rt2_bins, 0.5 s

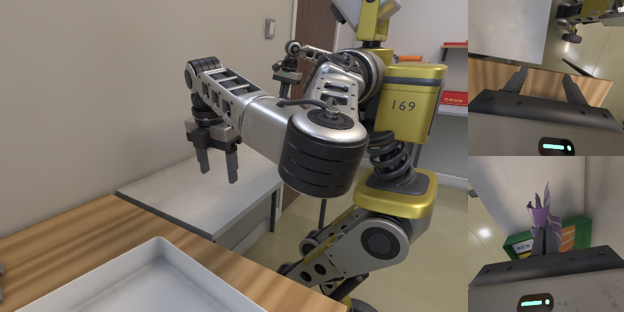R 445 -325 206, 16 0 -99, 99 3 16, 3. L 223 369 159, 0 -17 -98, -100 1 -1, 70. Base. Camera -150 805 413, 57 -75 -35, -79 -61 1

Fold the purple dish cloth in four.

0 163 155 112 129 111 129 244 128 128 128 128 128 128 94 128 128 128
